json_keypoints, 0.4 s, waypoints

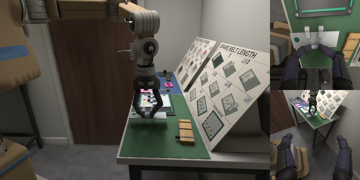R 313 -100 242, 27 85 -45, 96 -29 4, 126, tips 0 -74 146, 0 74 147. L 422 340 54, 0 0 -100, 95 31 0, 14, tips 0 15 145, 0 -15 146. Camera 623 -168 347, -41 84 -34, 91 42 -6
{"right": {"points": [280.3, -201.8, 296.7, 243.3, -78.9, 239.6, 383.0, -121.2, 244.8], "thumb": [0.0, -74.4, 146.1], "index": [0.0, 73.6, 146.7]}, "left": {"points": [421.9, 340.6, 173.8, 437.8, 345.3, 53.7, 405.8, 334.9, 53.8], "thumb": [0.0, 15.2, 144.9], "index": [0.0, -15.0, 145.5]}}

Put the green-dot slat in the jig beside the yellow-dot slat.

{"right": {"points": [280.5, -202.2, 296.5, 243.7, -79.3, 239.3, 383.4, -121.8, 244.6]}, "left": {"points": [416.6, 428.2, 174.5, 425.6, 431.2, 54.5, 405.8, 425.1, 54.6], "thumb": [0.0, -7.3, 133.1], "index": [0.0, 19.3, 125.8]}}
